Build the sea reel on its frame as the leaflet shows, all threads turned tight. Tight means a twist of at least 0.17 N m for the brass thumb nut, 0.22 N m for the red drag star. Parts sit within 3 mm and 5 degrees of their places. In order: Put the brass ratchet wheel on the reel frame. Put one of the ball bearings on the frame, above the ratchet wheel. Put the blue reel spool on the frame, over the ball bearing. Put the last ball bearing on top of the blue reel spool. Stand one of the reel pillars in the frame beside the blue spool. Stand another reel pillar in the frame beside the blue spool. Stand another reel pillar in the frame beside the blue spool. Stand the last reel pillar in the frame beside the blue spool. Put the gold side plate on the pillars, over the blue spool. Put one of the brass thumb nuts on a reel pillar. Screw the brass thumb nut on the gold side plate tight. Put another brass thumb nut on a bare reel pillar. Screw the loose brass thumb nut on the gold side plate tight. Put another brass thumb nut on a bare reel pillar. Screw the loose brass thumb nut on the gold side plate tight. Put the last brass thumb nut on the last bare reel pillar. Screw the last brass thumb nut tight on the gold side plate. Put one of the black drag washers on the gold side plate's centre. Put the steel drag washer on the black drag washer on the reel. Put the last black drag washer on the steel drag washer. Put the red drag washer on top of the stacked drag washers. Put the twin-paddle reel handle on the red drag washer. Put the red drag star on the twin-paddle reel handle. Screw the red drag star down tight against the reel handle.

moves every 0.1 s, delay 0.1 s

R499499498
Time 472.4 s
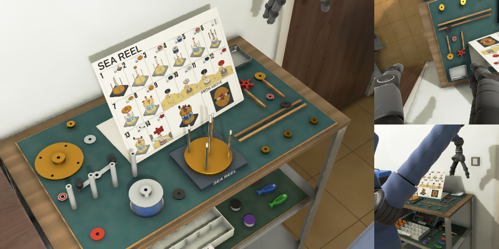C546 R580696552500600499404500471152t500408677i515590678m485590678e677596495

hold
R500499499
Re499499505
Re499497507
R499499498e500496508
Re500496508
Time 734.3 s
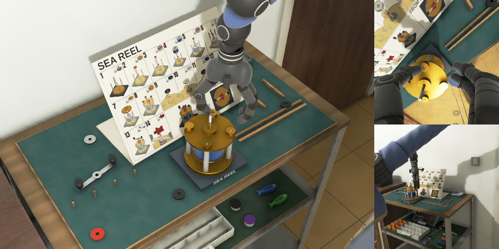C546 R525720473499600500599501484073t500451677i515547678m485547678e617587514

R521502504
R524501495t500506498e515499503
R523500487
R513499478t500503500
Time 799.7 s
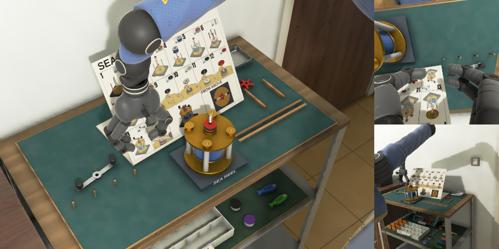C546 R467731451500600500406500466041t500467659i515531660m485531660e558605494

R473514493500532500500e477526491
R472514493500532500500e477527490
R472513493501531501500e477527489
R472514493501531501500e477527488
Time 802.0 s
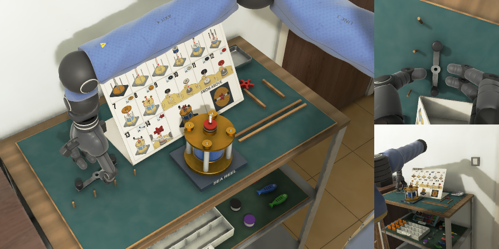C546 R439753446499600500427500569041t500467659i515531660m485531660e537633483

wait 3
R500500499t500506500i500495500m500495500
R500502499500501499500
R500504499i500495500
R500505499501501500500t500501499i500500499m500500499
R500505499t500498500i500499500m500499500
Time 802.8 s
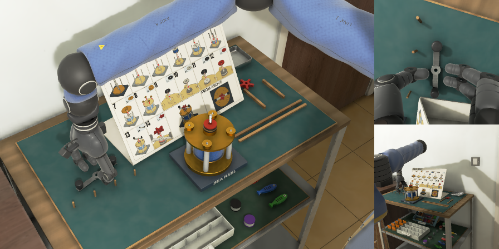C546 R439755446500600500428500569031t500473658i515526660m485526660e536635482

R500504499t500499500i500498500m500498500
R500504499t500499500i500500501m500500501
R500505499t500503500i500498500m500499500
Rt500501500i500500501m500501500
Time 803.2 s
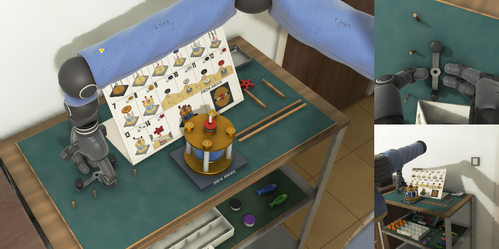C546 R439757446500600500428500570031t500472658i515526660m485525660e536636482

Ri500499500
Ri500501500
hold
Rt500502500i500497500m500498500
Rt500505500i500495500m500495500
Ri500495500
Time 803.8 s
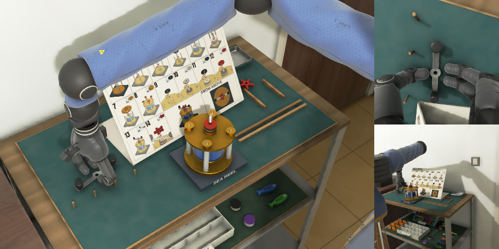C546 R439757446500600500428500570027t500475658i515523660m485524660e536637482

Rt500504500i500495500m500495500
Rt500498500i500495500m500495500
Ri500495500m500495500
Ri500495500m500495500
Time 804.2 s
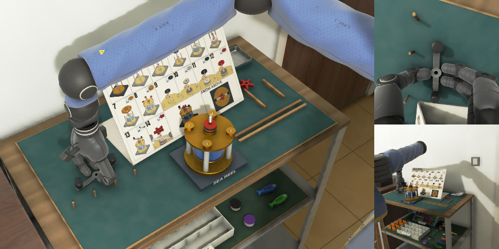C546 R439757446500600500428500570020t500476658i515517660m485518660e536637482

Ri500495500m500495500
Ri500495500m500495500
Ri500495500m500495500
Ri500495500m500495500
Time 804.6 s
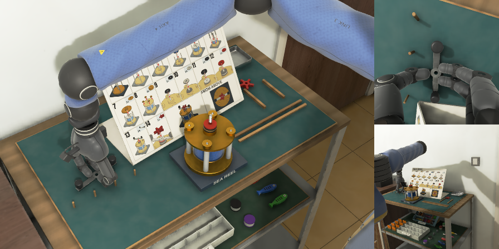C546 R439757446500600500428500570015t500475658i515512660m485513660e536637482

Ri500495500m500495500
Rt500503500i500499500m500499500
Rt500506499i500498499m500499499
Rt500507498i500498498
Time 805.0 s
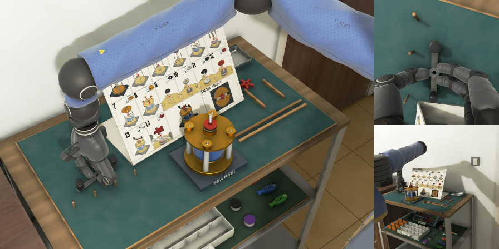C546 R439757446500600500428500570012t500475659i515510661m485511661e536637482

R500494499t500507498i500496498m500497498e499497498
R501486499m500496498e500491498
R502473498500499500500i500495497m500495497e502485499
R504461497500496500500e505478500
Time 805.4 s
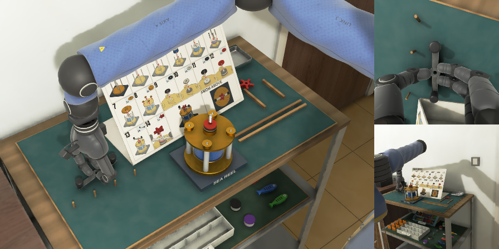C546 R440752446500600500428500569011t500477659i515510661m485512661e537632483

R511455495500489500500e509471502
R518455493500482500500t500507497i500494496m500494497e513467504
R524462490500476499500e516469506
R528471490500471499500e516473507
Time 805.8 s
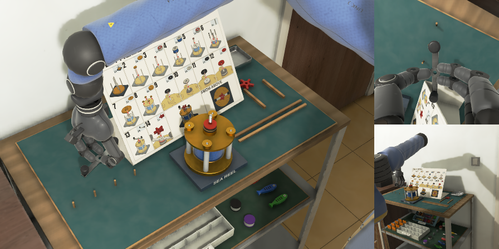C546 R447734443499600501413499550011t500477660i515510661m485511661e543618485

R530480490500469499500t500508496i500493496m500493496e517477508
R530485492500469499500e517479508
R529488494499469499500t500510495i500492496m500492496e517482508
R528487497499469499500e518482509
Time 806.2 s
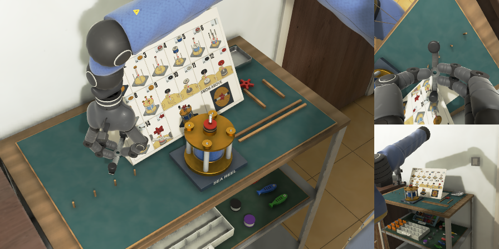C546 R459727440499600500400499506011t500477660i515510661m485511661e552608489

R528487499500469499500e518482508
R528487501500469499500e519482508
R528487503500469499500e521482508
R527487506500469499500e522482508
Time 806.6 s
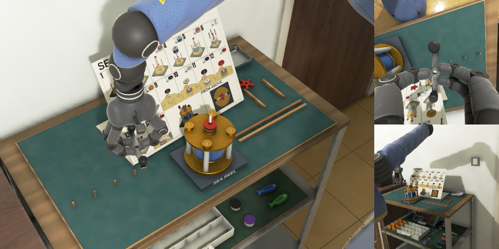C546 R471722441499600500408500460011t500477660i515510661m485511661e561599492

R526487508500469499500e523482508
R526487509500469499500
R527487509500469499500
R526487509500470500500
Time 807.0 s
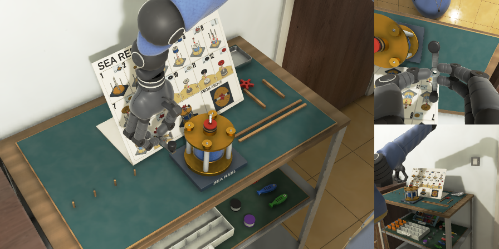C546 R483717445500600500436500423011t500477660i515510661m485511661e572591496

R526487510500469500500e526483507
R526486510500469499500e525482504
R526486510501469499500e526484505
R526487509501469499500e527486506
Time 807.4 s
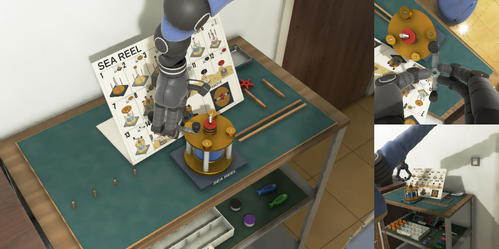C546 R494712450500600500477500403011t500477660i515510661m485511661e584583498

R526487510500469499500e528485505
R526488510500469499500e528486505
R526488510500470500500e528488505
R525490509500471500500e527490504
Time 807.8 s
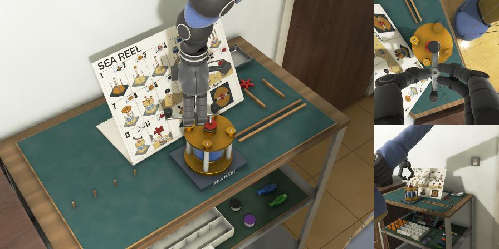C546 R504707454500600500517500402011t500477660i515510661m485511661e593578500

R522492508501473499500
R519496507501477499500
R513501505500484499500
R509506503500490499500
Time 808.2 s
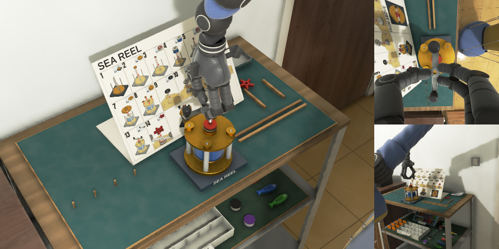C546 R514706458500600500554500416011t500477660i515510661m485511661e604574501

R505508501500495500500
R502507499500498500500
R500505498
R499503498
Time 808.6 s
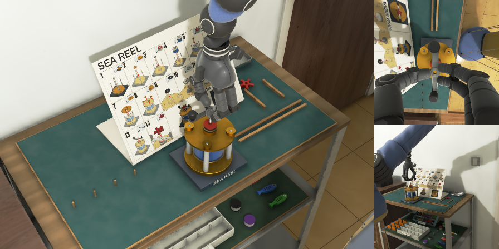C546 R515709459500600500558500419011t500477660i515510661m485511661e604576503

R500502498
hold
hold
hold
hold
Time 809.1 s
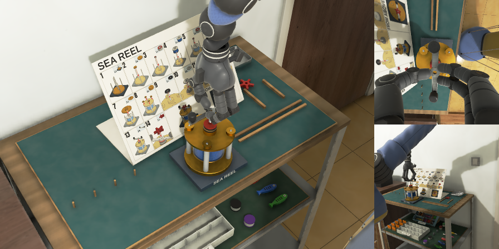C546 R515710459500600500558500418011t500477660i515510661m485511661e604576503

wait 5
R500500498
R501501498
R501502498
R500503498
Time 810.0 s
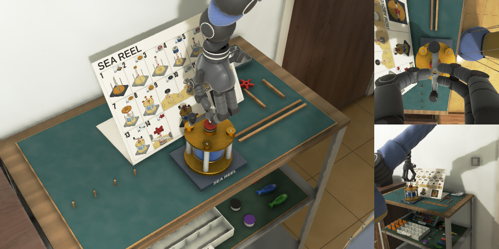C546 R516711459500600500558500418011t500477660i515510661m485511661e604577503

R500504498e497502501
R500505499e498502501
R500505499
R500505498
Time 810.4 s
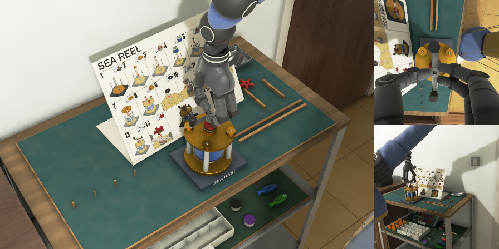C546 R515714459500600500558500418011t500477660i515510661m485511661e602577503

R500504498
R500504498
R500504499
R500504499
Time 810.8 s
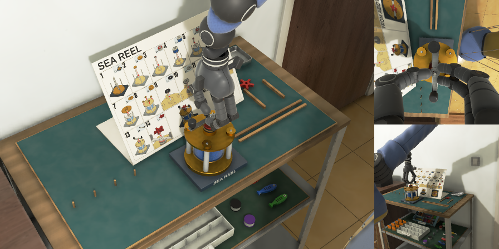C546 R515716459500600500558499418011t500477660i515510661m485511661e601579504

R500504499
R500504498
R500504498
R500505498
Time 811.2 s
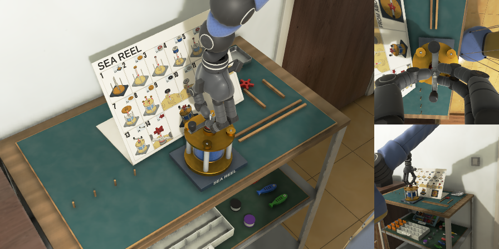C546 R515718459500600500558499418011t500477660i515510661m485511661e601580504

R500505499
Rt500510494i500493496m500493496
R500498498
R500498498
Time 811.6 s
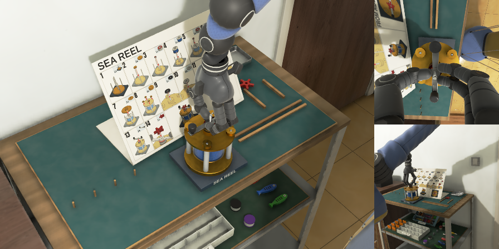C546 R515719459500600500558500418011t500477659i515510662m485512661e600581505

hold
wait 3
R500499499t500506496i500495497m500495497
R500500499t500502499i500499499m500499499
Rt500499500i500501500m500501500
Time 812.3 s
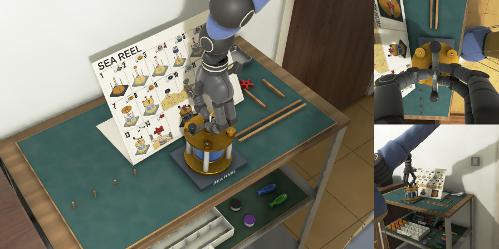C546 R515719459500600500558500418011t500477659i515511662m485512661e600581505

R501499498501500500500t500497500i500503500m500503500
Rt500495500i500504500m500504500
R500498498t500494500i500507500m500507500
R499491499t500489501i500517499m500515499
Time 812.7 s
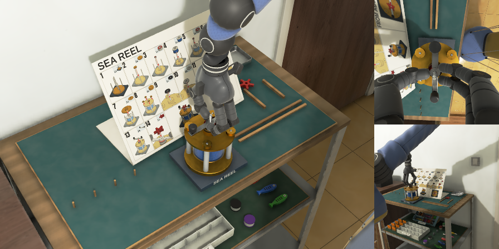C546 R516719459500600500558500418020t500473659i515515662m485516661e600581505

R500482499t500487505i500521499m500519499
R501471499500501500500t500492502i500516499
R502465501500503500500t500498499e518484495
R503470506500509500500e519487498
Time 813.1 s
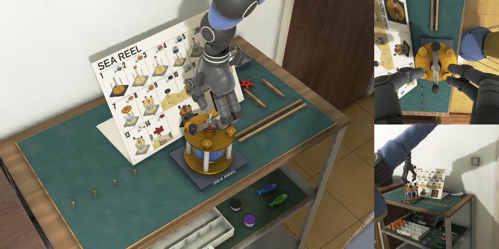C546 R516709459500600500556500417048t500463661i515534660m485534660e605576503

R505479512500515500500t500501498e518495503
R508490519500522500500t500501499e519503509
R510496525500528500500e520508512
R511499528500531500500e521511513
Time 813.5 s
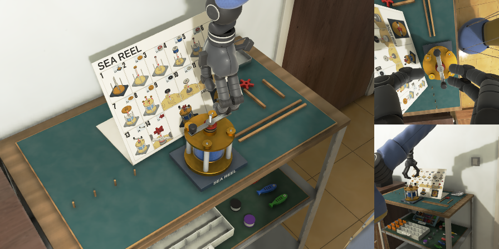C546 R519704466500600500534500406048t500464659i515535660m485535660e611574504

R512499528500533500500e521511513
R512499527500533500500e521511512
R512498528500533500500e520511511
R512499528501532500500e520512511
